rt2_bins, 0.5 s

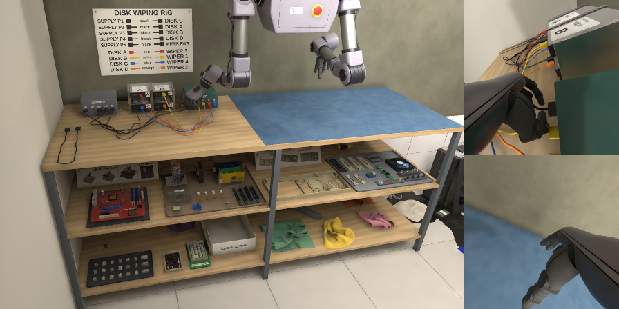R 320 -321 187, 0 0 -100, 94 -34 0, 96, tips 15 -12 123, 26 105 124, 5 106 125, -16 106 122, -40 102 103. L 341 384 28, 21 5 -98, 36 -93 3, 3, tips 16 -33 108, 22 -60 110, 5 -44 71, -11 -41 63, -27 -38 56. Base. Camera -1476 660 736, 85 -24 -47, -25 -97 3

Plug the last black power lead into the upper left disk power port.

0 128 128 128 128 128 128 0 128 128 128 128 128 128 128 128 128 128 128 128 128 128 128 124 127 137 128 128 128 242 128 127 128 128 129 128 128 128 129 128 128 128 128 128 129 128 128 128
